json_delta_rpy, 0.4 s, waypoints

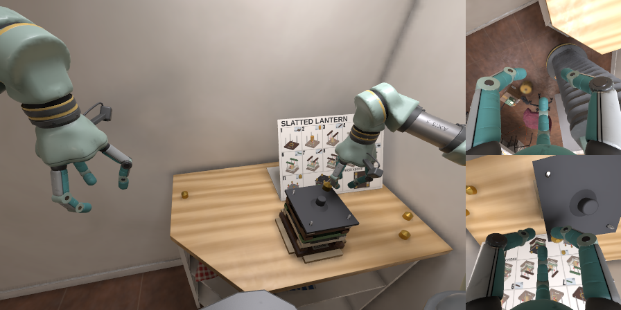R 387 -485 181, 0 -1 -100, 78 62 -1, 30, tips 0 -23 146, 21 10 146, -20 10 146. L 451 109 316, 0 0 -100, 0 -100 0, 63, tips 0 40 147, 35 -20 147, -35 -20 147. Base. Camera 106 -33 606, 74 -29 -61, -36 -93 0

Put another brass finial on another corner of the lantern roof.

{"right": {"position": {"x": -42.5, "y": -40.7, "z": -3.6}, "rotation": {"roll": -0.3, "pitch": 0.9, "yaw": 36.3}, "grip": 0.25, "thumb": {"thumb_x": 0.0, "thumb_y": -2.4, "thumb_z": 0.5}, "index": {"index_x": 1.1, "index_y": 2.4, "index_z": -0.2}, "middle": {"middle_x": -2.0, "middle_y": 3.0, "middle_z": 1.0}}, "left": {"position": {"x": 0.3, "y": -0.7, "z": 0.0}, "thumb": {"thumb_x": 0.0, "thumb_y": 0.8, "thumb_z": 0.1}, "index": {"index_x": 0.3, "index_y": -0.1, "index_z": 0.1}, "middle": {"middle_x": -0.3, "middle_y": -0.1, "middle_z": 0.1}}, "base": {"forward": -0.1, "left": 0.0, "turn_left": 0.0}}
